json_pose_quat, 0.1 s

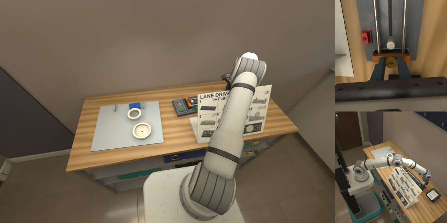R 649 -397 76, 0 0 -100, 98 18 0, 25. Base. Head -9 52. Camera -1 139 763, 61 -9 -78, -15 -99 0
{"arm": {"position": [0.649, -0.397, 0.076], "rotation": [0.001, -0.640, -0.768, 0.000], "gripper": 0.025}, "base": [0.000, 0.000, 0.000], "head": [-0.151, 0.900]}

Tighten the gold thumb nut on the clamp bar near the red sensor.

{"arm": {"rotation": [0.001, -0.810, -0.587, 0.000], "gripper": 0.014}, "head": [-0.154, 0.899]}
